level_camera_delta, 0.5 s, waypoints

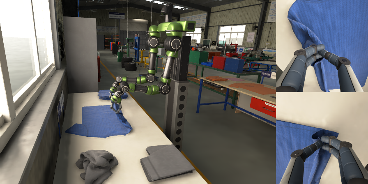R -251 672 1942, 0 100 0, 85 -1 53, 0, tips 0 -6 141, 12 6 144, -12 5 144. L -168 613 1458, 1 100 0, -100 1 2, 0, tips 0 -1 140, 12 -2 143, -12 -2 143. Base. Camera 746, 1 28 96, 100 -3 0

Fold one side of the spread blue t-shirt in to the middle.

R477521495500500500500t500520488i500483491m500483491 L442559486500500501500t500484489i500516491m500517491 B500500500
